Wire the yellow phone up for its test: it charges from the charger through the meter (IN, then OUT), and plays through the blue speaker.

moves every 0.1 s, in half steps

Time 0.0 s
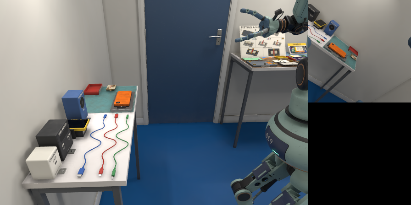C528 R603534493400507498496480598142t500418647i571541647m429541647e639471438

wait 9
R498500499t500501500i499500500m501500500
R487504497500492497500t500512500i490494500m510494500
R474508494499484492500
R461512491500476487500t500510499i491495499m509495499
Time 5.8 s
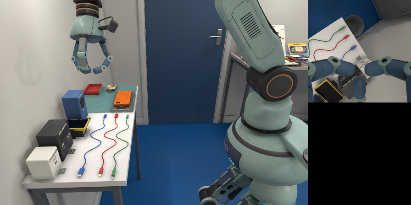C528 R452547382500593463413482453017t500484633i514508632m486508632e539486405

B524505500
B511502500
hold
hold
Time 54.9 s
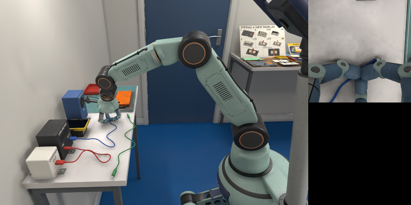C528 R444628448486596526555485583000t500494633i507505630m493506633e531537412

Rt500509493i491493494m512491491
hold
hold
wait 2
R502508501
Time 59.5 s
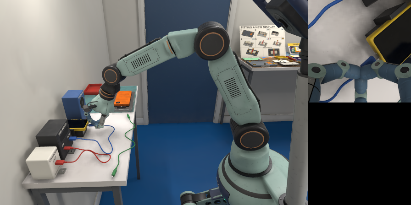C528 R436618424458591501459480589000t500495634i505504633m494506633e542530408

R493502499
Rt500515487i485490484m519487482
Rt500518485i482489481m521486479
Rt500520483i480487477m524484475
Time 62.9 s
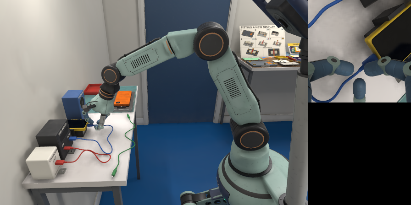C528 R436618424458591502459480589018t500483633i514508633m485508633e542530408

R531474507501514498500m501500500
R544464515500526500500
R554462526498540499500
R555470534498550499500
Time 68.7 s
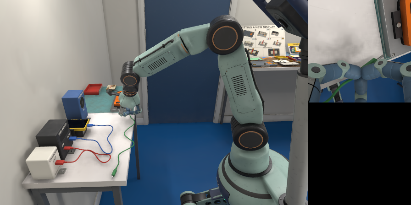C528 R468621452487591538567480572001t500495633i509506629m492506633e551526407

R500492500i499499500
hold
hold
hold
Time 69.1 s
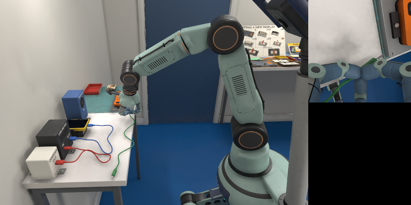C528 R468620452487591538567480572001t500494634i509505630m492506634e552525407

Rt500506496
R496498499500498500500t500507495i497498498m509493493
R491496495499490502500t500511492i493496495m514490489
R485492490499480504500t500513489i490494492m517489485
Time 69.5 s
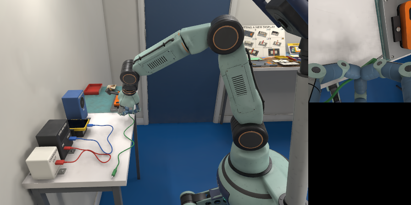C528 R467619451484592537563481575000t500495634i508505630m493506634e552525407

R480486484499470507500
R472484480499464507500
R468482476498456509500t500513490
R466484475495452509500
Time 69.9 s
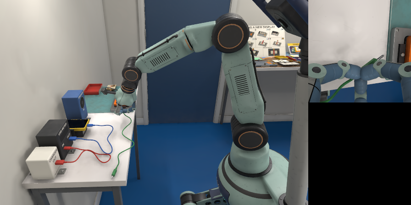C528 R460616446469591528539485591000t500495634i508505630m493506634e555524406

R469488475494450511500t500514488i489493490m519487483
R469492475494450511500t500517485i486491487m521486479
R470496473494448508500t500519483i483490484m524484475
R472502475494448508500t500520481i481488481m526483472
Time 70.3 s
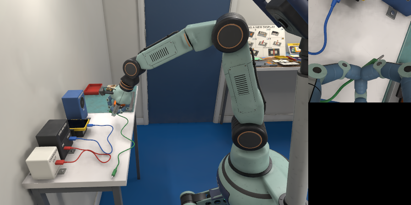C528 R453615440456589509503491600000t500496633i507505630m493506633e555524407

R474508474491448508500t500521480i480487479m527482470
R477512474492452507500t500520481i481488480m526483472
R474512474492456507500t500519483i483489482m524484475
R472512477493462505500t500517485i485490485m522485478
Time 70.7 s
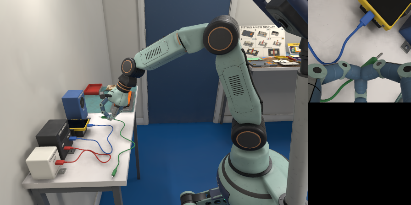C528 R447617434452587488469496595000t500496634i507505630m493506633e550526409

R470510483495472503500t500514489i489493490m518488484
R473508489496480502500t500513490i490493491m517488486
R478506492497488500500
R484504497
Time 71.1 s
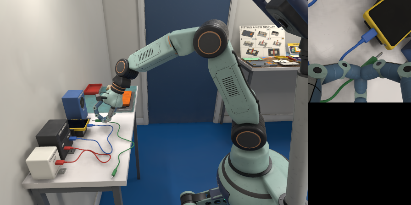C528 R441619431453586480457498590000t500496634i507505631m493506634e544529412

R493502499
Rm518488485
hold
hold
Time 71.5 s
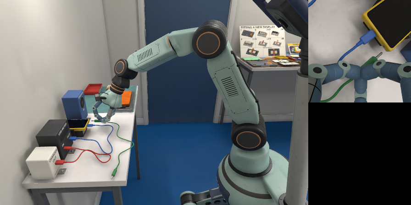C528 R441619431453586479457498590000t500496634i507505631m493506634e543530413

R495498493499500494500
R492498491499500492500
R492500494501500493500
R496500499
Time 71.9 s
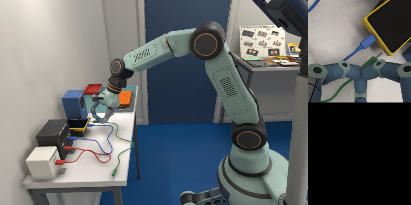C528 R440618430457588479457500590000t500496634i507505631m493506634e541531413

R496498499
R496500499
R493500499
R490500500
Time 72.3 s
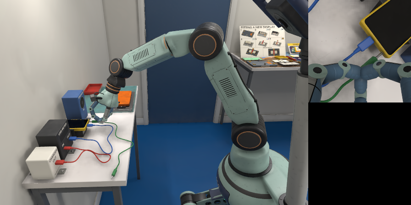C528 R438618430457588480457500591000t500496634i507505631m493506634e540531413

R490502500
R493502499
R494500501t500515488i488492489m519487483
Rt500517485i486491486m522486479
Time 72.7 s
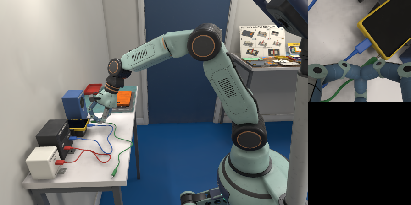C528 R437618430457588480457500590000t500496634i507505631m493506634e539532413

Rt500519483i483489483m524484475
Rt500521480i481488479m526483471
Rt500523476i478486474m529481465
R493500499t500524475i477486472m530481463
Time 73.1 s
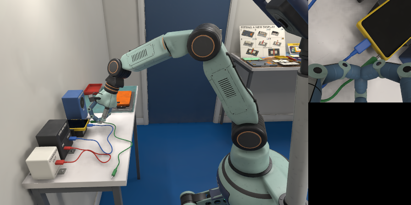C528 R437618430457588480457500590000t500496634i507505631m494506634e539532413

R488502498m530481464
R486502499
R480502499
R477502500
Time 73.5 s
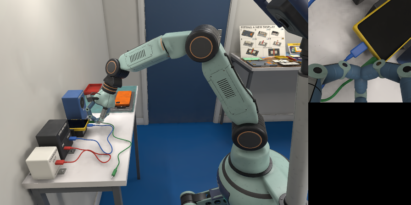C528 R435619430458588479457501590000t500496634i507505631m494506634e537533414

R477504500
R474504500t500524476
R473504499i477486473
R473504499
hold
R480502499
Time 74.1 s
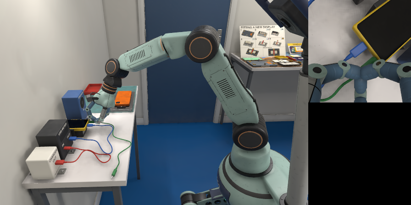C528 R435619430458588479457501590000t500496634i507505631m494505633e536534414

R488500498
R496500499
R501498498
R504498498
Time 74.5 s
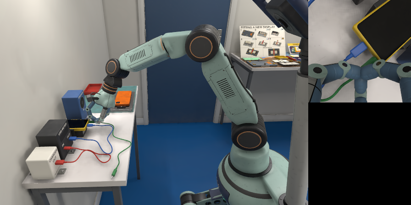C528 R435618430457588480457500590000t500496634i507505631m494506634e538533414

R506498499
Rt500522478i479486476m528482468
Rt500524476i477485472m530480464
hold
Rt500524475
Rm529481464
R503500500t500516482i482488480m523484474
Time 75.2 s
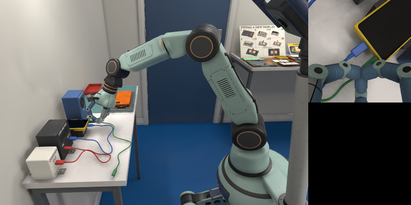C528 R435618430457588480457500590000t500497634i507505631m494506634e538533414

Rt500500493i495496494m507494491
Rt500488498i506502501m494501498
Rt500487499i508504502m492503499
R506498499m490503500
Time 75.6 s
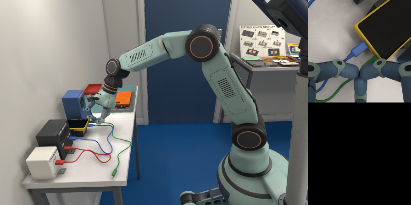C528 R436618430457588480457500590009t500487632i510506631m490506632e538533414

R507496501t500496501m494502501
R515488497500494500500m498501500
R526476490503486500500t500501500m501500500
R533470478504476501500
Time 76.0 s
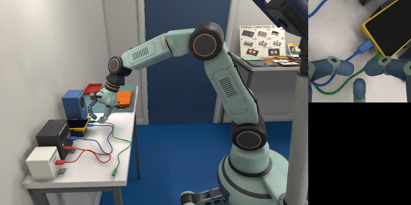C528 R439616429458588478453500588018t500483633i515508633m485508632e541531413

R537470463506466499500
R539472449507456501500
R537476438509450502500
R533484434509450502500
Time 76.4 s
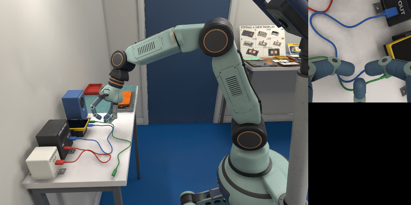C528 R448610418465589471428494569017t500484633i515508633m486508632e547527409

R534492430509448502500
R534500430507448503500
R535506425507448503500
R534512422506450505500
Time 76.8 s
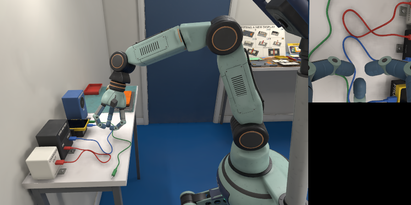C528 R455609402476590465407489535017t500484633i515508633m486508632e551526406

R536516424505450504500
R534522422505448507500
R533528424505450507500
R527530435503454505500
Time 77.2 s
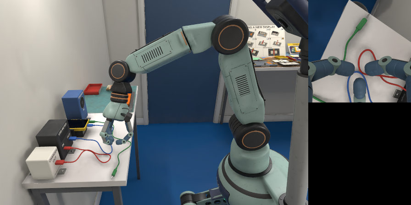C528 R463614385486591462401483498017t500484633i515508633m486508632e553525404

R518530445502460504500
R513530459502470504500
R507528469500478503500
R502522481500486503500
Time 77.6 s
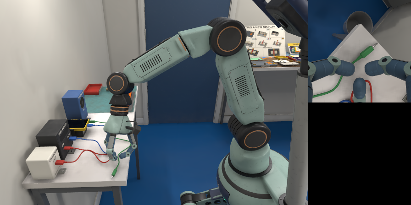C528 R466620375492592460406481474017t500484633i515508633m486508632e550526403

R500516490499490502500
R501508496
hold
hold
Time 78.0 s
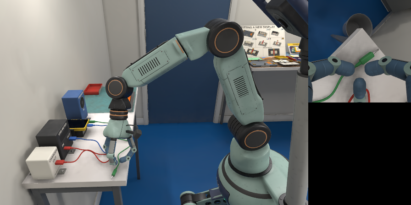C528 R466622374494591460407480469017t500484633i515508633m486508632e548527403

R498506499502502501500
R498514499
R499520494500502500500
R498522493
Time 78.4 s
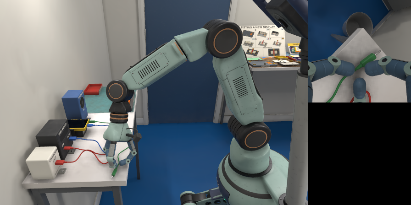C528 R466626373493591460407480471017t500484633i515508633m486508632e547527402

R498520493500502500500
R499514494
R500508497
R500506497
Rm500500501
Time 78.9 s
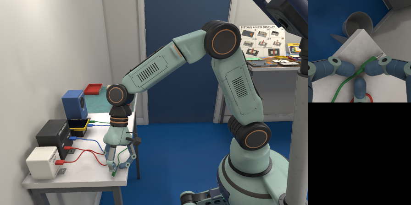C528 R466628372492591460406479471017t500484632i514508632m486508632e546528402

hold
Rt500499501m499500501
hold
Rt500504500i496498500m504497500
R501506498
R501508498t500504500i496498500
R501510498t500504500i496498500m504497500
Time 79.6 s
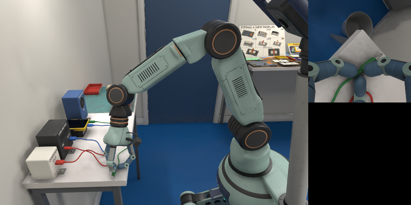C528 R466628372492591460407479471010t500488632i513508632m490507633e546528402

Rt500504500m504497500
R500512500t500504500m504497500
Rt500504501i500500501m504497500
R502514501t500504501i500500501m504497500
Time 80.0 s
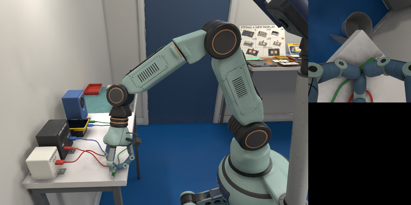C528 R466628372492591460407479471005t500492633i513507632m493505633e546528402

Rt500505500m503498499
Rt500503497i496497498m505496496
Rt500506495i491494496m509493493
Rt500508493i488492493m512491489
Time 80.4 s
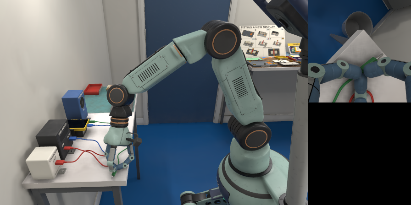C528 R466628372492591460407479471003t500494633i512507630m493506633e546528402

Ri490494495
R500512497
hold
hold
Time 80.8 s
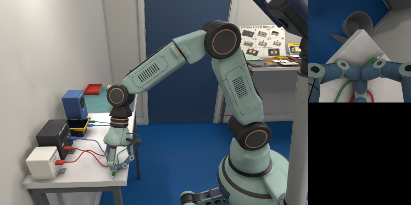C528 R466628372492591460407479471000t500495632i508504629m494506633e546528402

hold
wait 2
R501506498
R501498498
R501488498
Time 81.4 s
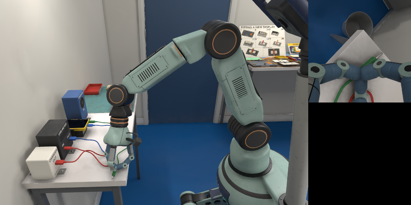C528 R466628372492592460406479471000t500495633i508504629m494506633e546528402

R500476500
R500470500t500506496i497498498m509493493
R500468500t500504498i499500500m507494496
R500474500t500504497
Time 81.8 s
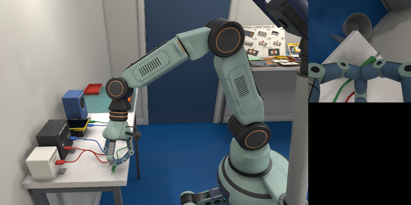C528 R466621372492591460406480471000t500494633i508504630m493506634e549527402

R498484499m507494495
Ri498499499
R500498500
hold
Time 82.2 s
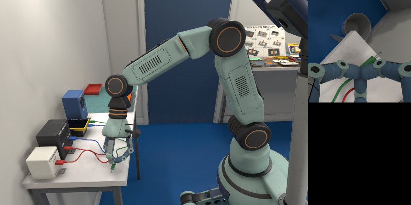C528 R466620372492591460406480471000t500494633i508504630m493505634e549526402

hold
R493488515499510502500t500506495i497498498m509493493
R485476531499520502500t500509493i493496495m513491489
R479466552497530500500t500512491i489494492m517489485
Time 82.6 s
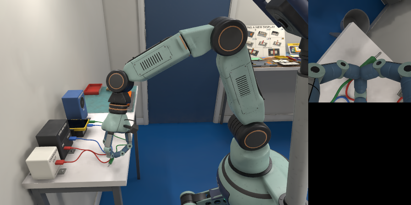C528 R464616377488591461404479481000t500494633i508504630m494505634e551526403

R475462570497540500500
R472466588496550502500t500512490i489494491
R473470604496556502500t500514489i488493490m518488483
R475478614496558502500t500516487i485492487m521486480
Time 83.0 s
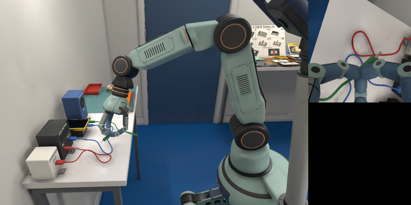C528 R458609397472590465404478519000t500495633i507504630m494505634e555524405

R477486618497556503500t500518485i483490484m523485476
R481494619499556504500t500519482i480488480m525483472
R483500617499556504500t500521480i478487476m527482468
R479504619499558504500t500523478i476486473m529481464
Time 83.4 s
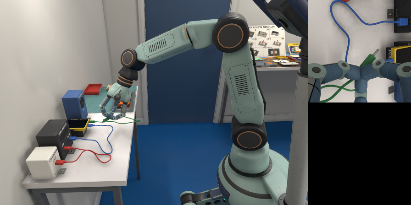C528 R453608424458588479422477558000t500496633i507504631m494505633e556524407

R471510618499558504500i476486472
R461520609500556503500
R447528601500554503500
R437534572502542504500
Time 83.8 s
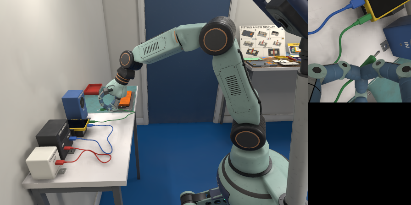C528 R443612447451587497452476584000t500496633i507504631m495506633e548527412

R434536544502528504500
R441530522500518503500
R452522512502512501500
R465512505502506501500t500521480i477486474m528481467
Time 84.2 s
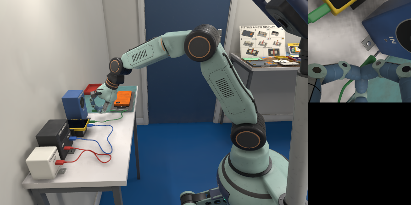C528 R432618453450586503463475590000t500496633i507504631m495506633e538533416

R477506500t500518483i481488479m525483473
Rt500515487i484491484m521485479
R497502500t500512491i489493490m517487485
hold
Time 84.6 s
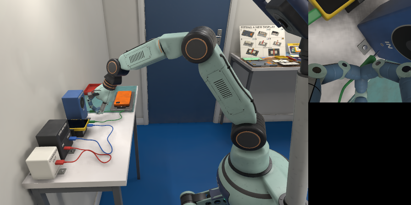C528 R430618453449586504463475590000t500496633i507504632m495506634e535535417

hold
Ri488493489
Rt500513490
R500500497500502500500
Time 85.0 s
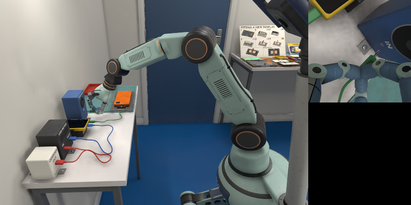C528 R430618453449586504464475590000t500496634i507504632m495506634e535535417

R496500492500506500500
R493500489500508500500
R492500494
R494500498
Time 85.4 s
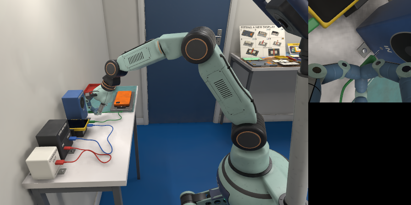C528 R428618451450586506467475591000t500496634i507504632m495506634e535535416

R494500501
R493500499
R491500498
R491500498
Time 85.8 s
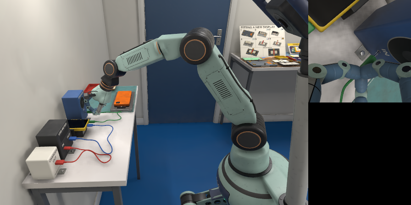C528 R427618451450586506467475591000t500496634i507504632m495506634e534536416

R492500501
R494500501t500511492i491495492m515489488
R494502501t500508494i494497495m511491491
Rt500505496i498499497m508493494
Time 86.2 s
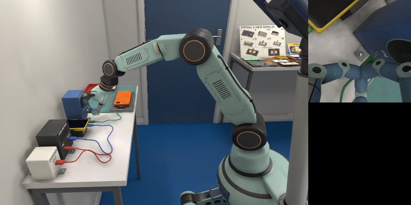C528 R426619451450586506467475591000t500495634i507504632m495505635e533536416

hold
hold
R490500500500500503500i497498498
R484500500499500504500
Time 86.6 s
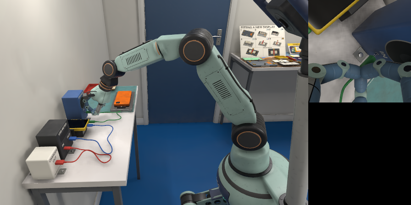C528 R425618451449586506467474591000t500495634i508504631m494505635e533536417

R482502501501500506500
R479502501501500506500
R474502500m508494494
R472502500500500503500t500507496
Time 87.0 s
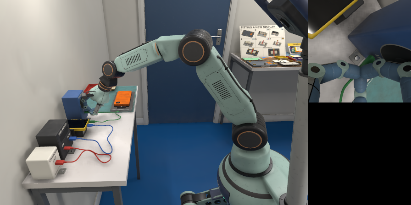C528 R424618451447584506468473591000t500494634i507504631m494505634e532537417

R473506499500500503500
R473504499
R473504499
hold
R480502499
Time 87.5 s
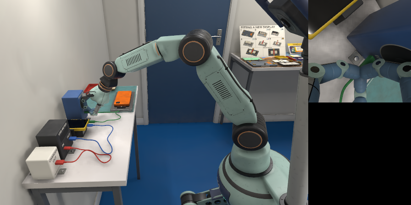C528 R423619451445584506468473591000t500494633i508504631m494505634e532537417

R487500500
R496500499
R503498500
R503498500
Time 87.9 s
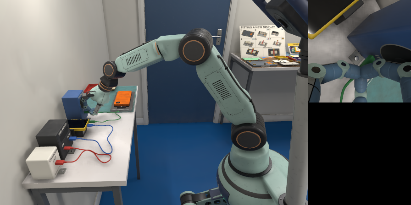C528 R424618451445584506468473591000t500495634i508504632m494505635e533536417

R504500501
Rt500507495i496498497m509493493
R503500500i495497497
Rt500508494i495497496m510492491
Ri494496496m511491491
Ri494496495
Rt500503495i497498497m506494493
R503500500t500493498i504502499m496500496
